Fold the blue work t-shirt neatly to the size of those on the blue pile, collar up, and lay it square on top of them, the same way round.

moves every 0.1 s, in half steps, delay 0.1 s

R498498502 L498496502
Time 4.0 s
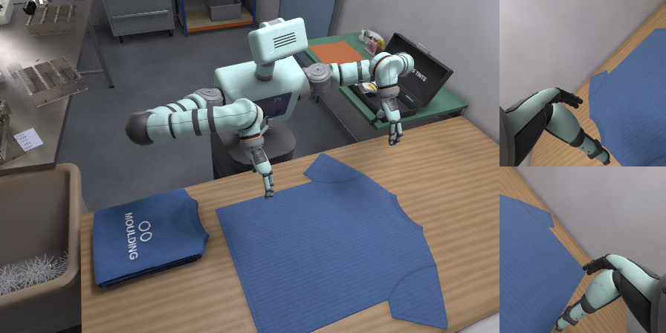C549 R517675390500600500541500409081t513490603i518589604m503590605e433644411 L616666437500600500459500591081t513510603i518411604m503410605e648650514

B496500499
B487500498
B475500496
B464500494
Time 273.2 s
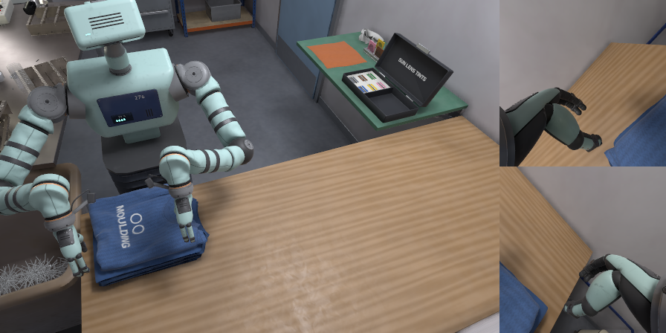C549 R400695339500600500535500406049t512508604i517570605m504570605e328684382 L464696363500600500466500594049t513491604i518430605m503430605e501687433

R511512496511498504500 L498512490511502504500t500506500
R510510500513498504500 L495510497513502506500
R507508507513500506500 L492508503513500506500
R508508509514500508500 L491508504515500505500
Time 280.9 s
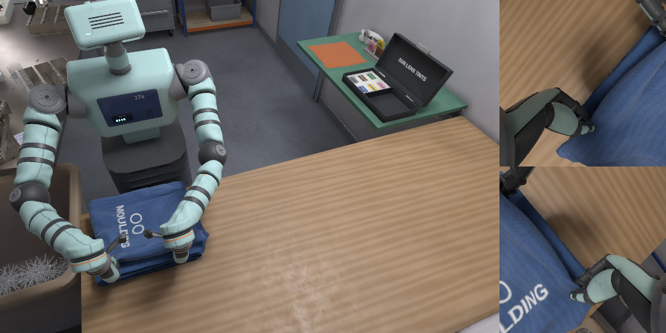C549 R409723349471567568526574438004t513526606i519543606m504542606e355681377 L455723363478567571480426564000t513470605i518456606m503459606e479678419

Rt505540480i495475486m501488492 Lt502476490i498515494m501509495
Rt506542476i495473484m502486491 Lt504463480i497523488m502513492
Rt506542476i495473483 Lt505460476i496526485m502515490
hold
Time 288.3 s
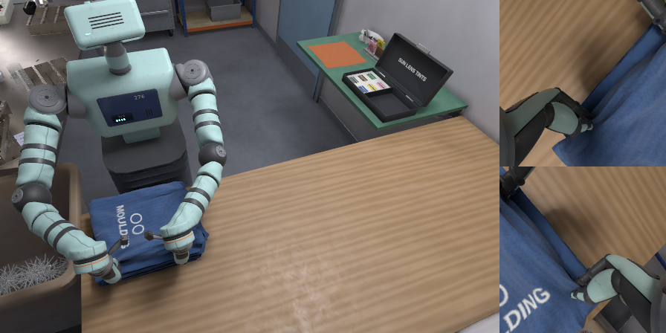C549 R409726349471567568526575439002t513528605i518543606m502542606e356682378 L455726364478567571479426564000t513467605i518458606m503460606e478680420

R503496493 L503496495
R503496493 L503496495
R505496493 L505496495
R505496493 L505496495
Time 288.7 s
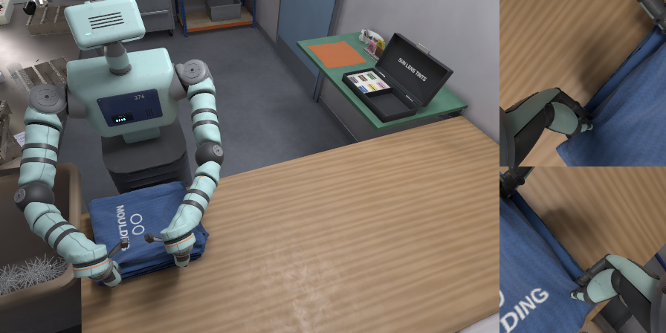C549 R409726347471566569526575439002t513528605i518542606m502542606e358681378 L455726362478567571479426564000t513467605i518458606m503460606e476678419

R503496495 L503494495
R501496496 L502496498
R501496496 L502496498
R502496498 L502496500
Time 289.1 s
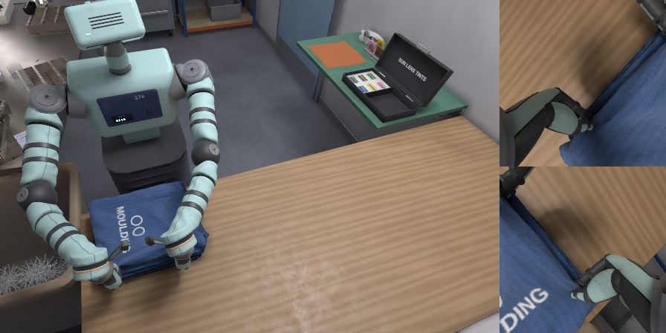C549 R410726345471566569526575439002t513528605i518542606m502542606e360680378 L456726360478567571479426564000t513467605i518458606m503460606e474675417

R502496500 L502496502
hold
hold
L499496506
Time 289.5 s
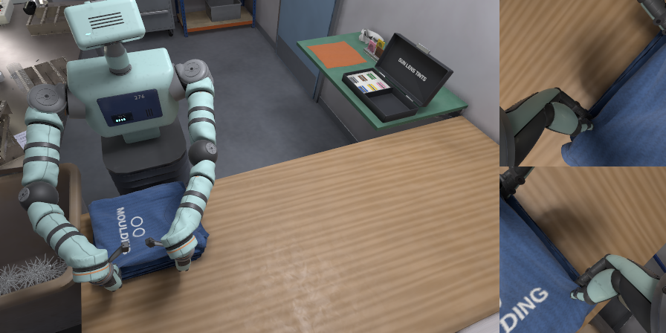C549 R411726344471567569526575439002t513528605i518542606m502542606e361680378 L456726359478567571479426564000t513467605i518458606m503460606e472673416

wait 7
Li496526484
hold
hold
hold
hold
hold
hold
R500496500498500498500 L501496504498502500500
R500496498496500499500
R502496498496500499500 L502498502496500499500
R503496495493500497500 L502498500494500499500
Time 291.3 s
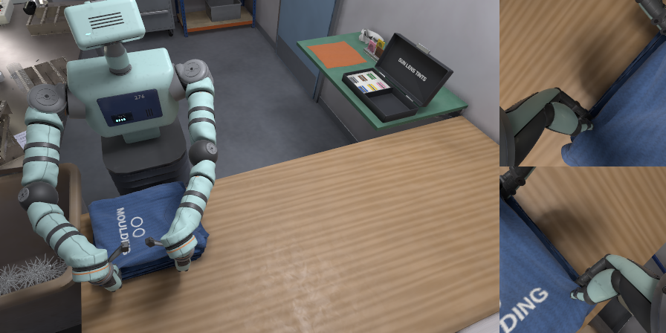C549 R411726344471568568526574438002t513528605i518542606m502542606e361680378 L456726359478568570480426565000t513467605i518457606m503460606e472674417

R503496495493500497500 L502496500494500499500
R501498496493500497500 L504496499493500497500
R503498495493500497500 L504496501493500497500
R503496495493500497500 L502496502494500499500
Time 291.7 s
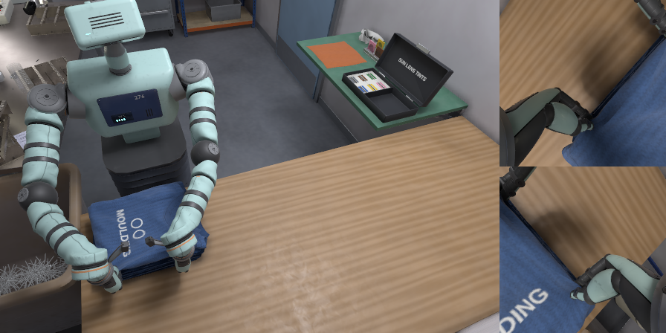C549 R411726342472571565528570435002t513528605i518543606m502542606e361680378 L457726357479571567479430568000t513467605i518457606m503460606e474675417

R501496496493498497500 L502498500494500499500
R499496496 L502498500
R500498500498500498500 L500496502498500500500
R500498502 L501496504
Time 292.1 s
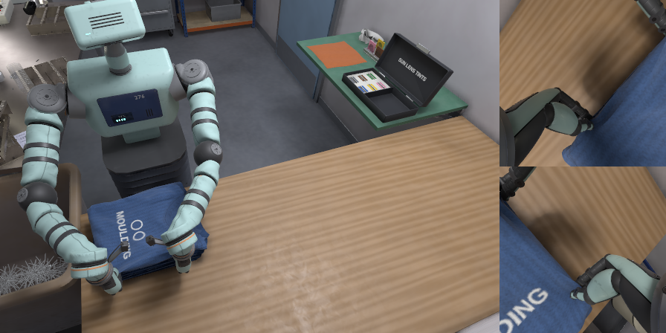C549 R412726341473574562529567432001t513528605i518543606m502542606e360681378 L457726356480574564478433571000t513467605i518457606m503460606e476676418

hold
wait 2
Ri495472483
Rt504533484i497481490m502494495 Lt504470485i497518491m501506496
Rt500502500i500510502m500518502 Lt500502500i500489502m499480503
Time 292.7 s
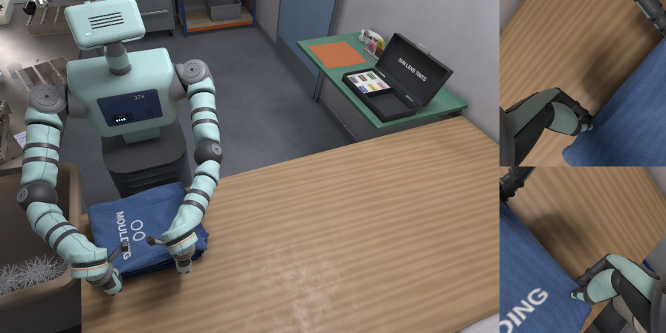C549 R412726341473574561530567432002t513528605i518543606m502542606e360681378 L458726356480574564479433571000t513467605i518457606m503460606e476676418

R500496502t500469500i501535502m500540501 L501496504498500498500t500535501i501463502m499459502
R500494502498500500500t500460498i500541499m500543499 L501494504t500544498i500458499m499457500
R500494502498500498500t500459495i499536496 Lt500542496i499463496m500469497
R498494502498500498500t500479496i498520495m501515497 L499494504498500498500t500521496m500483496
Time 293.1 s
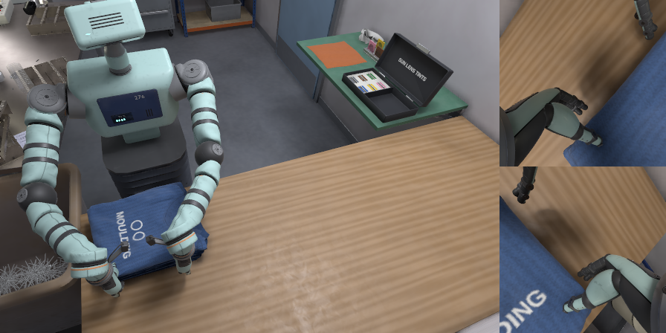C549 R412726340473575561530566431064t513502606i519576608m503581607e360681378 L458726356480575563478434572064t513499606i519423607m503422608e477676418

R498494502496500499500t500493498i499510497 L499492504496500499500t500507498i499493498m500492498
R500494502i500505498 Lt500501500
R501494504498500498500 L501494504496500499500
R502492502496500499500 L500492502
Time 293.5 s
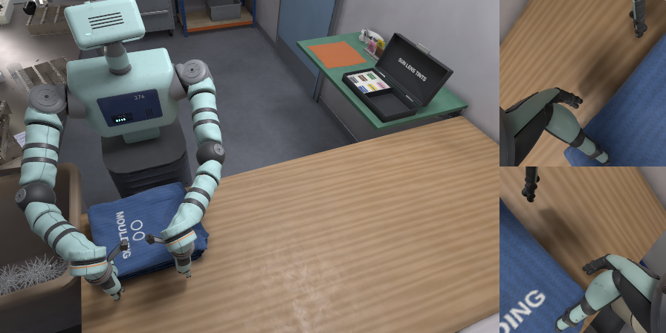C549 R412726340474576559530565430081t513489603i518587605m504589605e359681378 L458726356481576562477435573081t513511603i518411604m503410605e478677419

R500492502495500497500 L500492502496500499500
R500492502495500497500 L500492502494500499500
R500490500494500499500 L502490502493498497500
R502488498493500497500 L502490502493500497500
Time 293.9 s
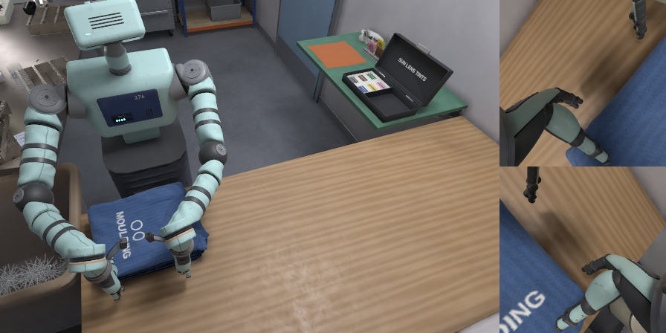C549 R412725340476579556532562428081t513489603i518585605m504589605e357681378 L458725355482579558477439575081t513511603i518411604m503410605e479678419

R504488497491500496500 L502488500491500497500
R502488498491500496500 L502486498491500497500
R502486498491500496500 L504484497489500498500
R502484498489500496500 L504484497487500496500
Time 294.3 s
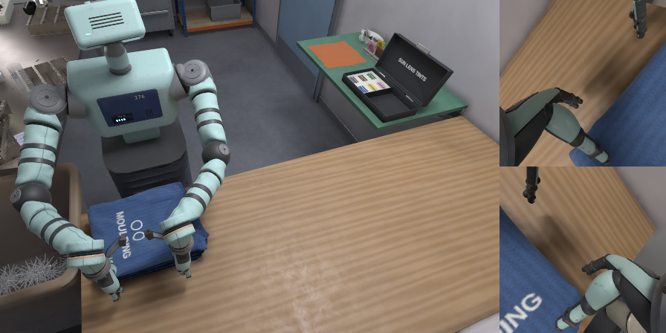C549 R413723338478583551533556424081t513489603i518585605m504589605e355681378 L458723354484583553475444579081t513511603i518411604m503410605e482678420

R502482498487502496500 L502482498487500496500
R500480500487502494500 L502480500487500496500
R498478502487500494500 L501478504487500496500
R499474504487500494500e488506502 L499474506487500496500
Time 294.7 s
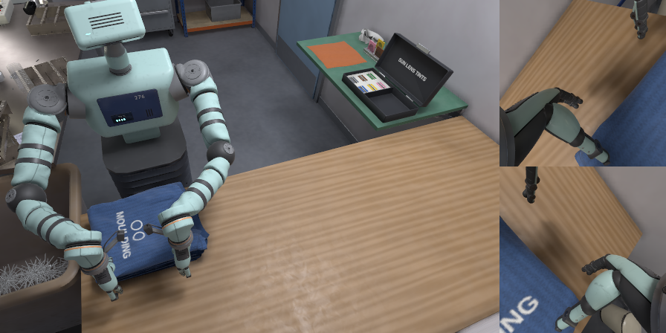C549 R413720337482588543535547419081t513489603i518585605m504589605e352682377 L459720353486588545474453584081t513511603i518411604m503410605e485679422

R497468505485500495500 L499470506485498495500
R495464505484500493500 L499464508483498495500
R495460505484502493500 L502460510483500495500
R493460505485502495500 L500460510485500495500
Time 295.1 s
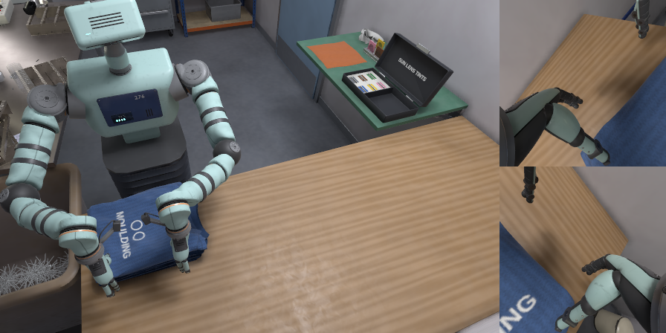C549 R413713337486594533537535414081t513489603i518585605m504589605e347682378 L459713353489594534471465589081t513511603i518411604m503410605e490680424

R493460505485502495500 L499462508485498495500
R493462505487500494500 L499464508485498497500
R491466506487500494500 L502464510487498496500
R489468508489502494500 L502466514489498496500
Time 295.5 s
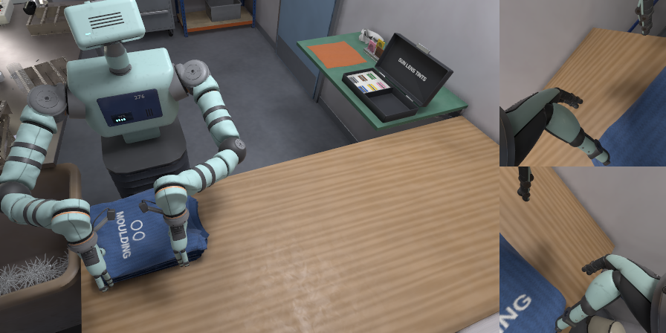C549 R411705337491597522537524410081t513489603i518585605m504589605e342680377 L459706354492597522469476592081t513511603i518411604m503410605e494679426

R487468508489502496500 L503468516489498496500
R487470508489502496500 L503470516489500496500
R485472509491502496500 L503472518489500496500
R484472511491500497500 L504474520491498497500
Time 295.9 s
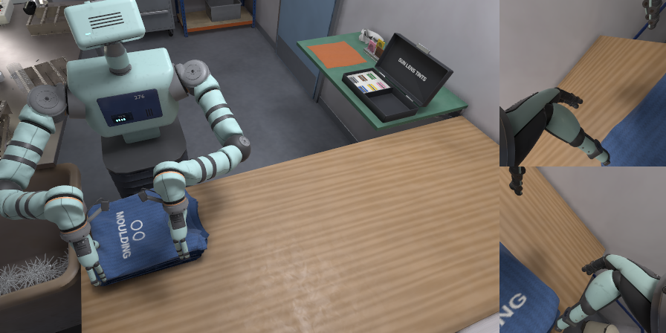C549 R409699338495599513536514408081t513489603i518585605m504589605e337679378 L460699357496599514468486594081t513511603i518411604m503410605e498678428

R484472511491500497500 L506474519491498497500
R484474511491502497500 L504474522491498497500
R482476511493502497500 L504476522493498497500
R484478511493502497500e485502505 L506478521493500497500
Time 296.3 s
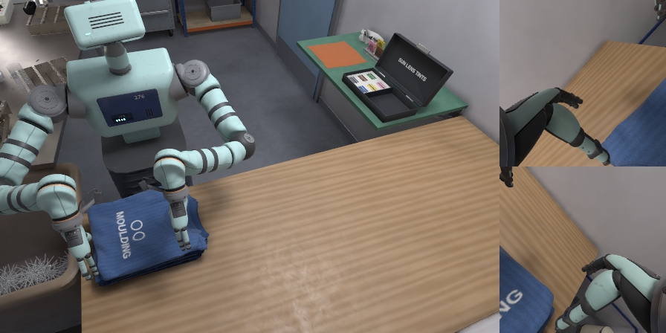C549 R405694340497600507536507407081t513489603i518585605m504589605e332677378 L461694361498600507466493594081t513511603i518411604m503410605e502677430

R484480511493502497500 L506478519493500497500
R484480511494500499500 L506480519496498499500
R485480509496500499500 L503482518496498499500
R485482509496502499500 L503484518496500499500
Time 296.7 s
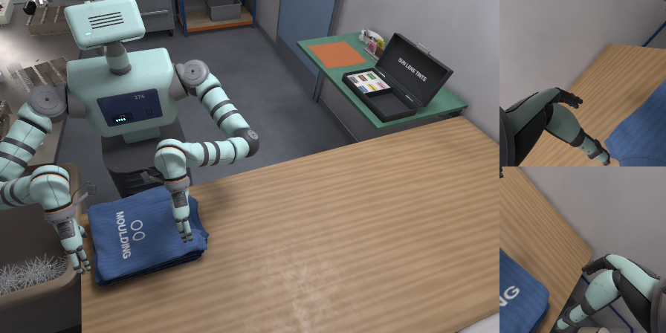C549 R401690342499600502535502406081t513489603i518585605m504589605e328677379 L462690364499600502465498594081t513511603i518411604m503410605e505675431

R487486508 L503484516496500499500
R493490505498500500500
L501494506
hold
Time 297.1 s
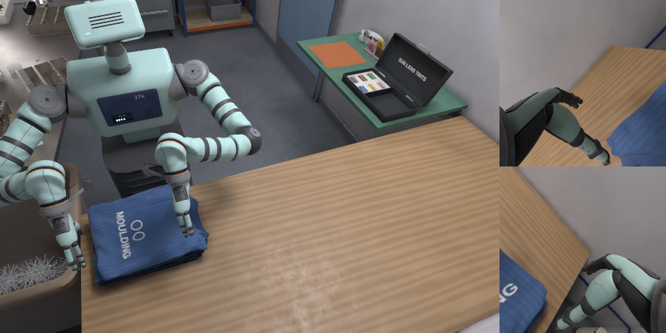C549 R399688343500600500535500406081t513489603i518585605m504589605e325675380 L462688366500600500465500594081t513511603i518411604m503410605e507674432

L500498502
hold
hold
hold
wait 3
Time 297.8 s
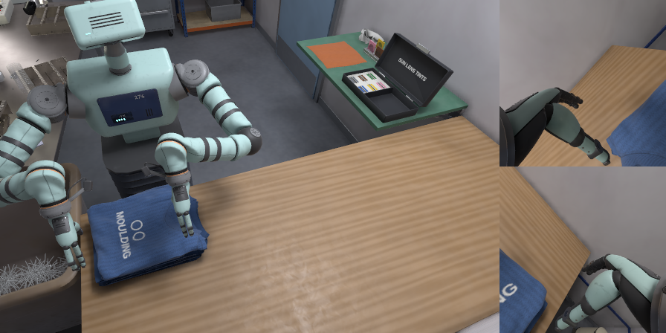C549 R399688343499600500535500406081t513489603i518585605m504589605e325675380 L463688366500600500465500594081t513511603i518411604m503410605e507674433

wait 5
B496500500
B485500500
B471500500
B458500500
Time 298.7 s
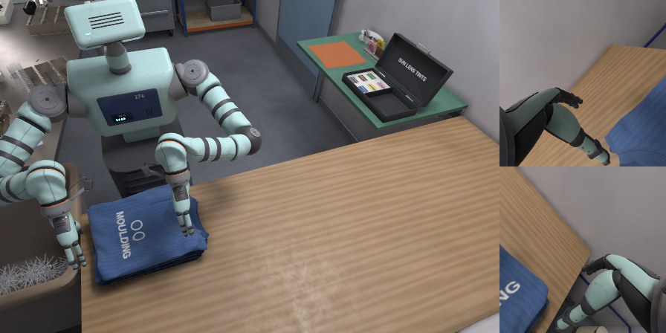C549 R398689345499600501535501406081t513489603i518585605m504589605e324675382 L462689369500600501465499594081t513511603i518411604m503410605e506674435

B448500500
B443500500
B441500500
B445500500
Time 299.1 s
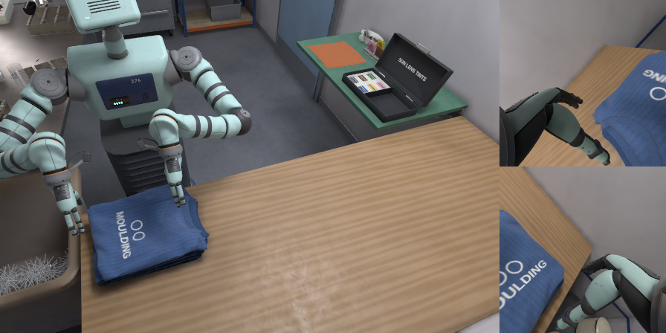C549 R389688369500600500535500406081t513489603i518585605m504589605e316675402 L453688393500600499465501594081t513511603i518411604m503410605e499674455

B452500500
B463500500
B476500500
B490500500
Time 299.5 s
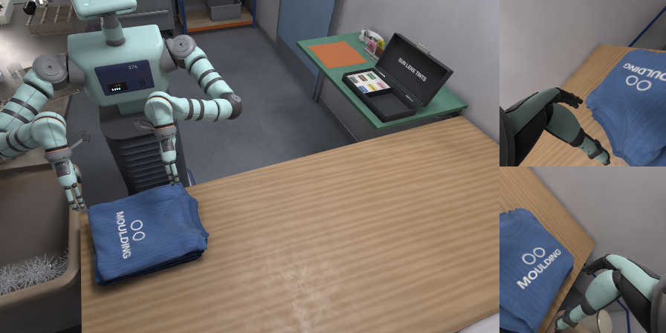C549 R383688387500600500535500406081t513489603i518585605m504589605e310676422 L446688411500600499465501594081t513511603i518411604m503410605e491674475

hold
hold
hold
hold
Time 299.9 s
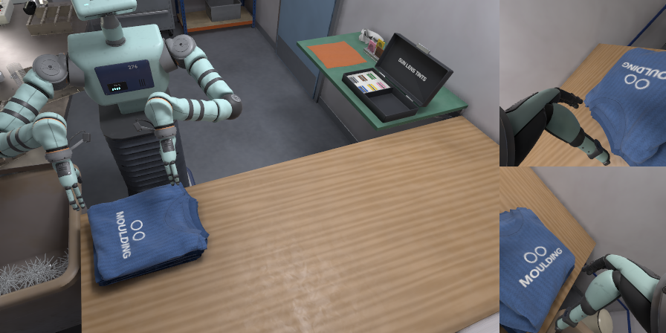C549 R383689386499600501535501406081t513489603i518585605m504589605e309676425 L446689410500600500465500594081t513511603i518411604m503410605e490675477

hold
hold
R500498502
hold
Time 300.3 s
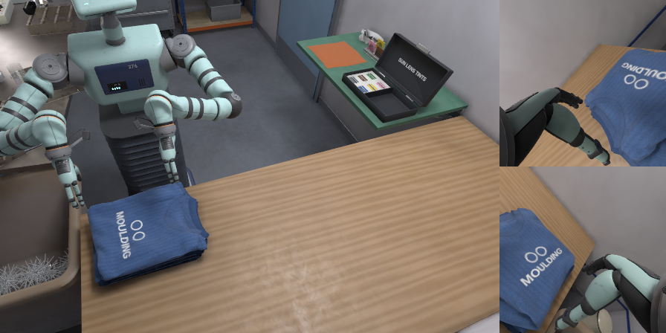C549 R383688388500600500535500406081t513489603i518585605m504589605e308675425 L446688412500600500465500594081t513511603i518411604m503410605e491674477

hold
hold
hold
hold
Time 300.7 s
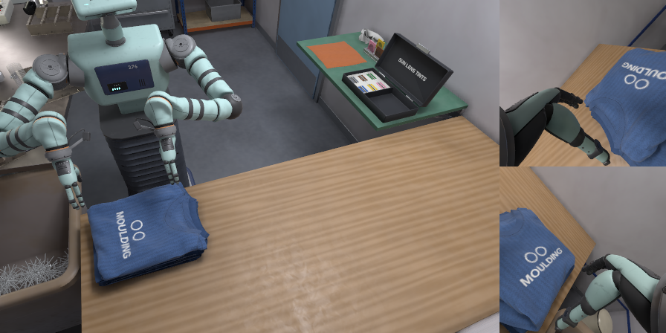C549 R383688388499600500535500406081t513489603i518585605m504589605e308675425 L446688411500600500465500594081t513511603i518411604m503410605e490674477

hold
hold
hold
hold
hold
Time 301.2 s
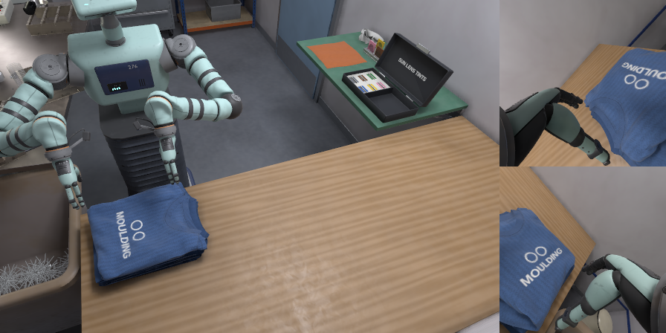C549 R383688388499600500535500406081t513489603i518585605m504589605e308675425 L446688411500600500465500594081t513511603i518411604m503410605e490674477

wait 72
R502500514498498498500t500504501i500501500m500499500 L496500513498502498500t500499501i500501501m500501500
R505504526493498497500t500512501i500495500m500493500 L492506522493502497500t500493501i500506501m500507500
R504506532491498497500t500516501i500490500m500488500 L489508528491502497500t500488501i500512501m500512500
R506510533491498497500t500514501i500490500m500488500 L489508530491502497500t500488501i500511500m500511500
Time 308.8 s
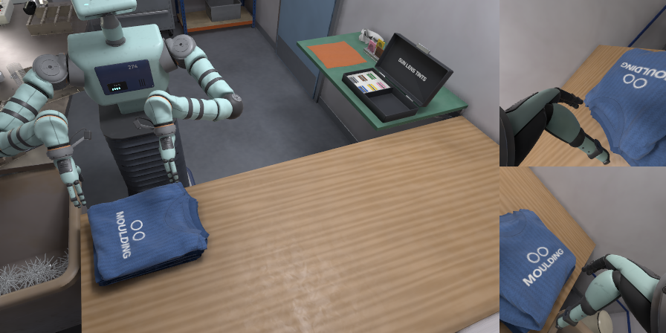C549 R383689390501600498536498407080t513493604i518584606m504588605e308676425 L445689413501600498466503594081t513509604i518414605m503412605e491675479

R507512537491496496500t500512500i500491499m500488500 L487510531489504498500t500488500m500511500
R507512539489496496500t500512500i500490500m500488500 L487514531489504496500t500488500i500507499m500512500
R509514539489496494500t500505500i500489500m500488500 L486516533487504496500t500488500i500511500m500512500
R509518541489496494500t500504500i500495500m500495500 L486518535487504496500t500498500i500501500m500502500
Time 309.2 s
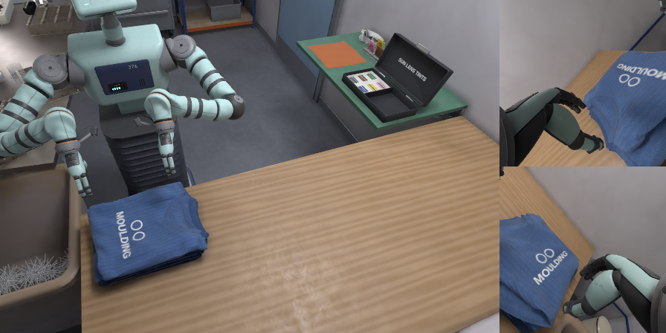C549 R385692397503599490538489408050t513510605i517571605m504572605e306680427 L442692419503599490469511594055t513494605i518426605m503426606e493679482

R510520543487496494500t500503500i500495500m500495500 L486520537487504494500t500489499i500507500m500502499
R510522543484496493500t500504499m500499499 L486522535485504495500t500499500i500502500m500503500
R511522541482496493500t501516497i500489498m500494499 L486524535483502495500t500497500i500504500m500505500
R511524541482496493500t500501500i500498500m500499500 L486526535483504495500m500502500
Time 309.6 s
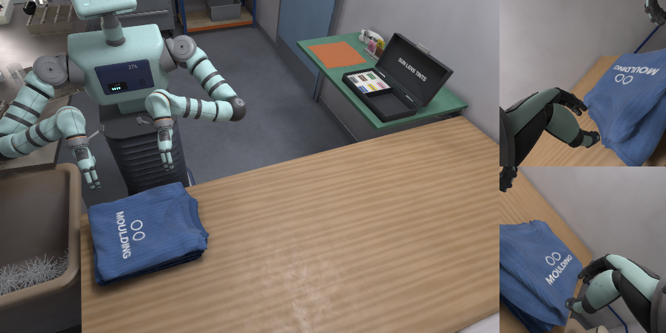C549 R387697406509598480540478411038t513514605i517564606m504565605e304687431 L439697426506597478472523593039t513485604i518433606m503432605e494685487

R513526538484496493500i500502500m500499501 L486526533481504495500t501485497i500510498m500504499
R513528538482496491500 L487528531481504493500t500499500i500503500m500502500
R515530538480496491500 L487530531479504494500t500492498i500506499m500504499
R515530536480496491500i500501500 L487530531479504494500t499507501i500497501m500500501
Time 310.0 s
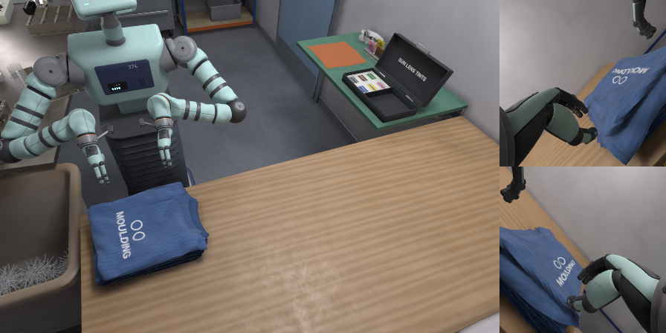C549 R390703413516593467540464416034t513517604i517562605m504563605e304696437 L437703433510593464476537590027t513478604i518440605m503437605e495692493

R515530536480496489500 L489532528479504494500
R514532534479496487500 L488532526477504496500t500506501
R513532528480496489500 L490532522477504496500
R512532522480496489500 L493532518479502496500e504504513
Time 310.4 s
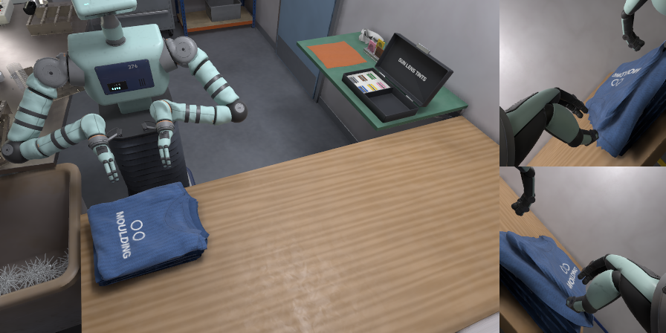C549 R393710421524586454539448424035t513516604i517563605m504563606e303703443 L434711438512585448480553583034t512484604i518437606m503437606e496697499

R509532517482498489500 L496532511481502495500
R506532511482500491500 L497532507483502495500
R505530507484500493500 L497530505483500497500
R505528505486498492500e497504505 L499528504483500497500
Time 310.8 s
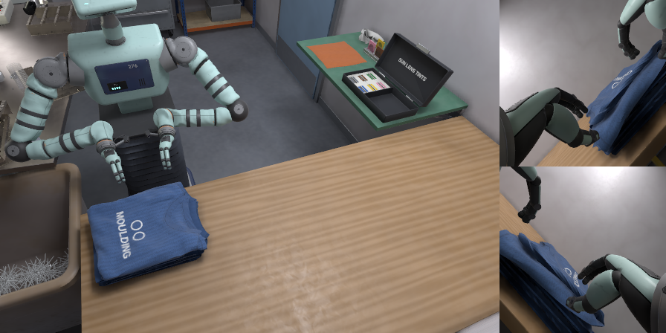C549 R396718424530576443536435433035t513516604i517563605m504563606e301706448 L433718440514576436484565574035t513484604i518437606m503437606e496699501

R503528504486498492500e498502502 L498528502485500497500
R502526502486500492500e501506506 L498526500487500496500
R502524500489500494500 L498522500489500498500
R502520500491500496500 L500518500492500499500
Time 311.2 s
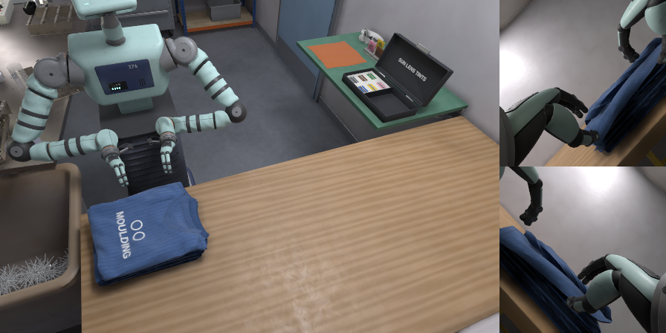C549 R397724424535568435532427440035t513516604i517563605m504563606e301708449 L433724440516567428486574566035t513484604i518437606m503437606e495701503

R500510500495500497500 L500510502496500499500
hold
hold
hold
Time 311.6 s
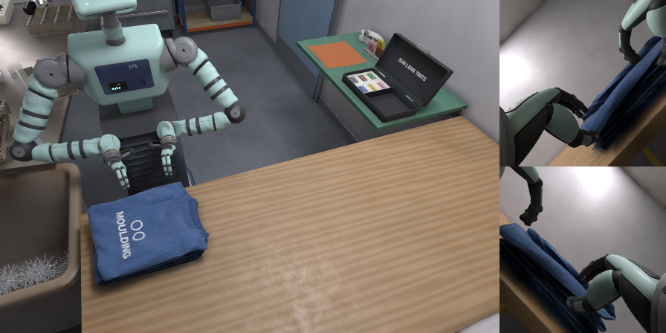C549 R397727424537564433531423443035t513516604i517563605m504563606e301709450 L433727440517564425486577563035t513484604i518437606m503437606e494703503

hold
hold
L498498500
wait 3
R500500502496500499500 L500500502494500499500t500505500i500495500m500495500
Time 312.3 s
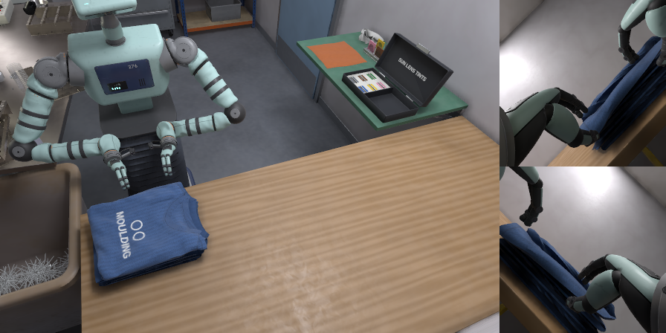C549 R397727424537564433531423443035t513516604i517563605m504563606e301709450 L433727440517564425486576563035t513484604i518437606m503437606e494703503

R500500502491500496500 L500502502489500498500t500509500i500491500m500491500
R500500502489500494500 L500504502487500498500e495502495
R500500502489500494500 L500504500487500498500
R500502500486500492500 L500504500485500497500
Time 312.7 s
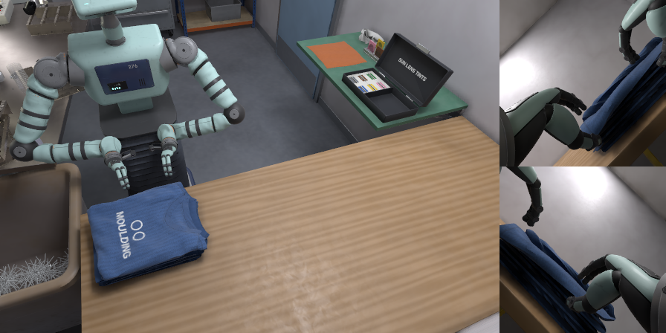C549 R397728423538559429528419448035t513516604i517563605m504563606e301709451 L433728440517558421487581557050t513492604i518429606m503429606e493703503

R502502500486500492500 L500504500485500497500
R502502500486500492500 L500506498485500497500
R502502498486500492500 L502506498485500497500
R501502496489500494500 L501504496485500497500
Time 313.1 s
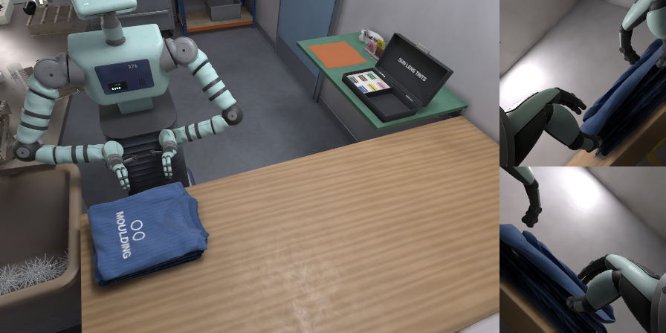C549 R398728423542549423523413457035t513516604i517563605m504563606e302711452 L433730439519549415489587547052t513493604i518428606m503428606e491705503

R503500495489500494500 L501502496487500498500
R505500495491500496500 L503502493489500498500
R505500493491500496500e511500494 L503500491491500497500
R504498491493500495500 L504500489493500497500
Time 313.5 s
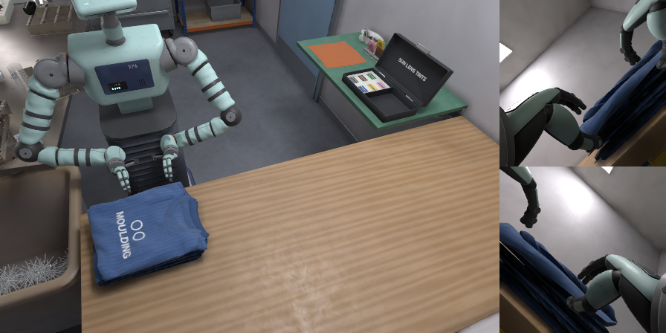C549 R399729421543541420520409464035t513516604i517563605m504563606e304712452 L433731437520540411491592539052t513493604i518428606m503428606e490707503

R504498489493500497500 L506500487494500499500
R506498487493500497500 L505498485494500499500
R508498486 L505498483496500499500
R508498486498500498500 L507498482496500499500
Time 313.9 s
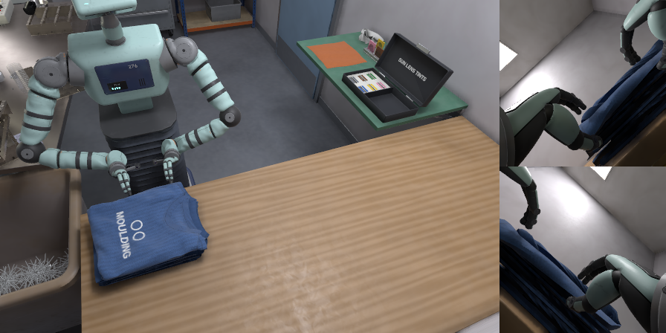C549 R400729418544536418517407469035t513516604i517563605m504563606e306712451 L435731433520536409492593535052t513493604i518428606m503428606e489707502

R506498489498500498500 L507496482e499492486
R506498489 L505496485e499492484
R504496491 L502498489
R503496495 L501498496
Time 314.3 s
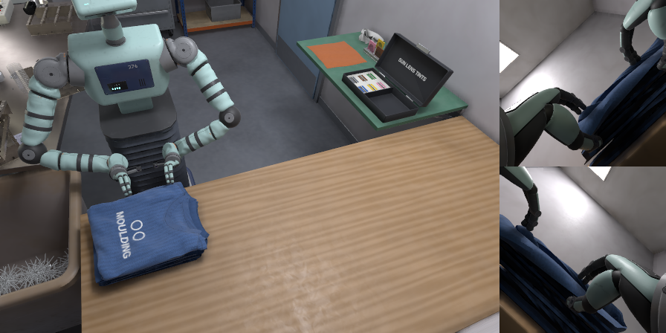C549 R402729415545534417516406470035t513516604i517563605m504563606e308712450 L436731429520534408493594533052t513493604i518428606m503428606e489705500

R500498500498500500500
hold
hold
R500496502t500503500i500497500m500496500 L500496502t500496500i500502500m500503500
Rt500505500i500495500m500494500 L499494504t500494500i500504500m500505500
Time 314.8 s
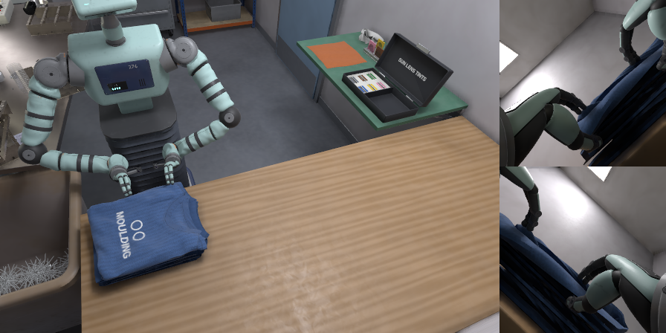C549 R402729415545534417516406470035t513516604i517563605m504563606e308712450 L436731429520534408493594533052t513493604i518428606m503428606e489705499

R498496502 Lm500505500
R498496502502500500500t500505500i500495500m500494500 L499494504t500495500i500504500m500506500
R498496502t500504500i500495500m500494500 L497494507t500496500i500505500m500506500
Rt500504500i500495500m500494500 L497494507t500496500i500505500m500506500
